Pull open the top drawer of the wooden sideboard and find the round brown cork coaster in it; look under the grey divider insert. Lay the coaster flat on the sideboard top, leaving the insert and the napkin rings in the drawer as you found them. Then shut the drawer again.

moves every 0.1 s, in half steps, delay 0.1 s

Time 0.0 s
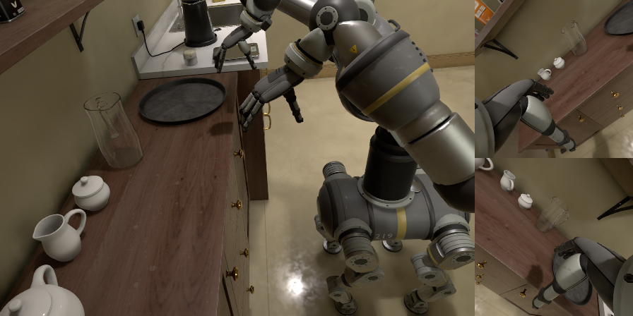C539 R489593465500600500400500504080t513490603i518589604m503590605r489590602l476588586e508555544 L507583378500600500600500496080t513510603i518411604m503411605r489410602l476412586e575589334

hold
R502492500 L502494500
R506476500500500502500e502506496 L506478500500500502500e498490498
R508458499500500504500e510502493 L510460499500500504500e504474498
R510446499e520490495 L510446499e508454499
R508442499500500502500e522486493 L508442501500500502500e506444500
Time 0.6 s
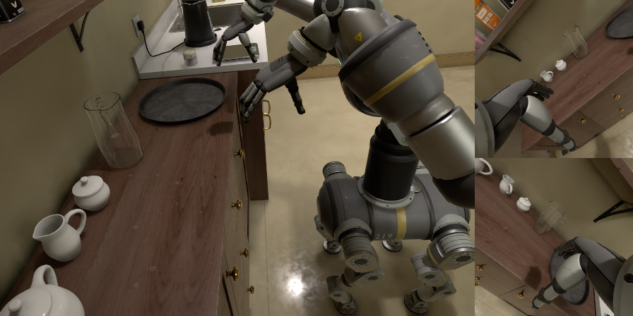C539 R490586465498600500400498504080t513490603i518589604m503590605r489590602l476588586e509555544 L509577378498600500600502496080t513510603i518411604m503411605r489410602l476412586e575586334

R498452500e522486495 L498452502e508446501
R496462500e522484497 L496460500e512448501
R500464500e524482496 L500464500e516450501
R500462500e524484494 L500462500e518446501
R498464500e524484494 L498462500500500498500e518440501
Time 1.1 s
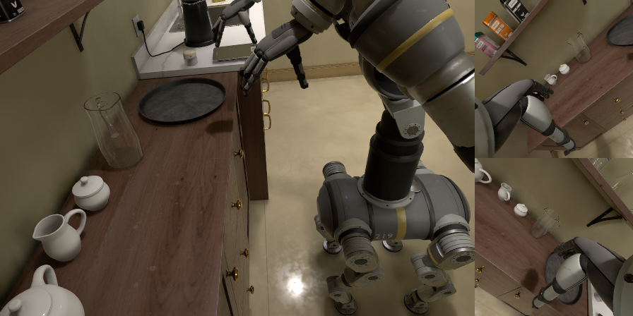C539 R491573465498600500400498504080t513490603i518589604m503590605r489590602l476588586e515551542 L509564378498600500600502496080t513510603i518411604m503411605r489410602l476412586e578572334

R496464500500500498500e524484492 L494464500e520436503
R494466500e521490491 L494464500e524432502
R494474500500500498500e519498491 L494472500500500498500e528430502
R492490501500500498500e511512489 L492486499e522444503
R492502501500500498500e501522492 L492502499e512472501
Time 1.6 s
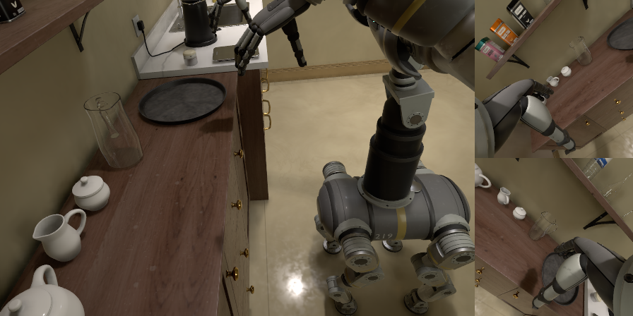C539 R490565465499600500400499504080t513490603i518589604m503590605r489590602l476588586e521547540 L508555378499600500600501496080t513510603i518411604m503411605r489410602l476412586e584554335

Re496516494 L494506500500500498500e502494500
hold
L502498500
hold
L502506500500502502500t500498501i500502501m500503500r500503500l500502501
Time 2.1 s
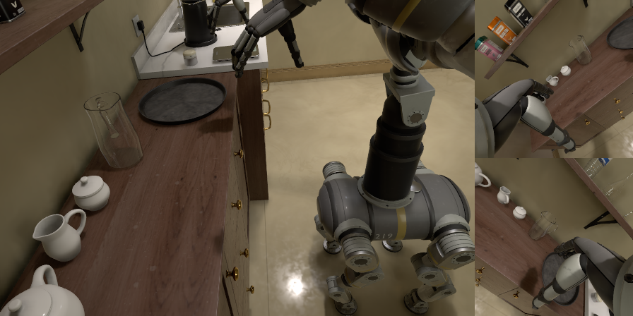C539 R489566465500600500400500504080t513490603i518589604m503590605r489590602l476588586e521551539 L507556378500600500600500496080t513510603i518411604m503411605r489410602l476412586e585551335

L500528504498510504500t500494501i500506501m500506500r500506500l500504502
L503554508496518506500t500491501i500509501m500509500r500509500l500507504
L505578512495526508500t500489500i500511500m500511500r500510500l500507503
L507592514493530511500t500489500i500510500m500511500r500511500l500506503
R500500500 L507602516493534512500t500496500i500501500m500501500r500506500l500505502
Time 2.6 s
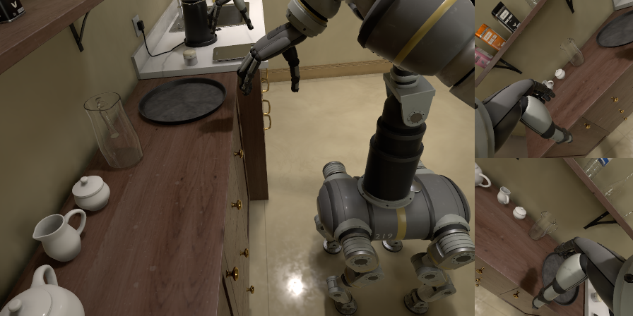C539 R489565465500600500400500504080t513490603i518589604m503590605r489590602l476588586e522550539 L508569380495600497598505481065t513500604i518422605m503421605r490420602l477420590e587561334

L505606516493536512500t500482500i500509501m500505500r500506500l500506502
L505606516493534512500t500497500i500502500m500502500r500501500l500506501e541592513
L507604516493534512500t500498500i500503500m500505500r500503500e543582519
L507606516493536512500t500502500i500498499m500501500r500502500e548576523
L507606514493536512500t500502500i500501500m500503500e548568525
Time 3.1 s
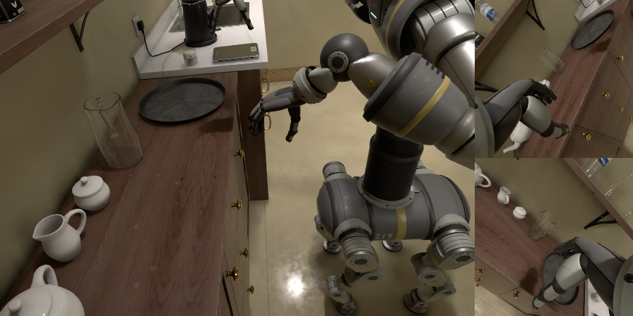C539 R489566465500600500400500504080t513490603i518589604m503590605r489590602l476588586e522550539 L509597384482598495586513450051t513491605i518428606m503427605r490427602l477427591e597586336

L507606514493534512500e546556525
L505606514493534512500i500502500
L505604516493536514500
L507606516491536515500
L507606514491534513500
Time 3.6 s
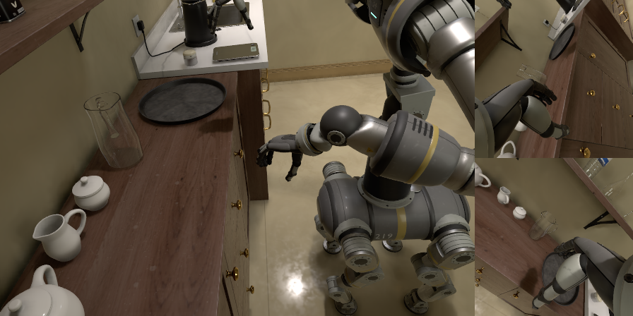C539 R489565465500600500400500504080t513490603i518589604m503590605r489590602l476588586e522550539 L510625388468595496563518424050t513492605i518430605m504429605r490429602l477427591e608600343

L505606514493534512500
L505606514493536512500
L501602520491536515500
L496598528489534517500
L491592541489532519500
